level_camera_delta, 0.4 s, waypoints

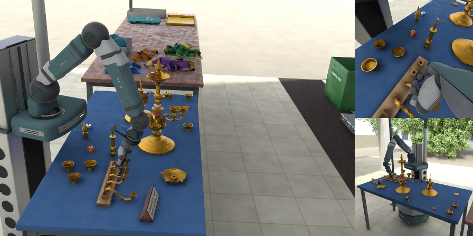R -208 870 1353, -32 80 -51, -12 50 86, 0, tips 18 37 106, 19 54 108, 6 44 67. Base. Camera 931, 2 42 91, 100 -4 0

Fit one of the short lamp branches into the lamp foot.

R500472500500500500501t502514492i503486490m500501496 B500500500
